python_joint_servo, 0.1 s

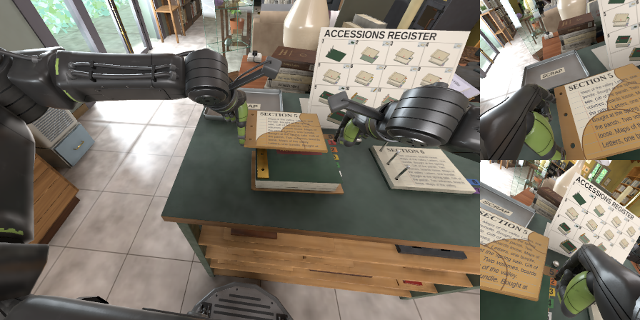R joints 93 57 -81 129 53 -84 84, 474 -191 111, 19 10 -98, 97 -19 16, 0, tips 21 44 80, 16 55 127, 6 44 75, -10 40 66, -20 34 61. L joints 106 34 -96 114 66 -73 102, 494 36 113, 4 -32 -95, -99 -17 2, 57, tips -3 0 121, 11 -100 124, 6 -44 71, -10 -40 63, -21 -39 57. Torso joints 329. Base. Head 7 49. Camera 99 8 435, 65 8 -75, 12 -99 0
right.servo_j([1.624, 1.002, -1.415, 2.254, 0.931, -1.474, 1.475])
right.gripper.move(0.000)
right.move_thumb(0.021, 0.044, 0.080)
right.move_index(0.016, 0.055, 0.127)
right.move_middle(0.006, 0.044, 0.075)
right.move_ring(-0.010, 0.040, 0.066)
right.move_little(-0.020, 0.034, 0.061)
left.servo_j([1.854, 0.589, -1.669, 1.983, 1.152, -1.266, 1.776])
left.gripper.move(0.057)
left.move_thumb(-0.003, 0.000, 0.121)
left.move_index(0.011, -0.100, 0.124)
left.move_middle(0.006, -0.044, 0.071)
left.move_ring(-0.010, -0.040, 0.063)
left.move_little(-0.021, -0.039, 0.057)
torso.move(0.329)
base.move(0.000, 0.000, 0.000)
head.move(0.120, 0.852)

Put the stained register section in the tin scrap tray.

right.servo_j([1.615, 0.878, -1.419, 2.148, 0.908, -1.463, 1.475])
right.move_index(0.017, 0.048, 0.125)
right.move_middle(0.006, 0.043, 0.074)
left.servo_j([1.831, 0.603, -1.663, 1.899, 1.161, -1.211, 1.689])
left.gripper.move(0.053)
left.move_thumb(0.015, -0.001, 0.124)
left.move_index(0.015, -0.094, 0.126)
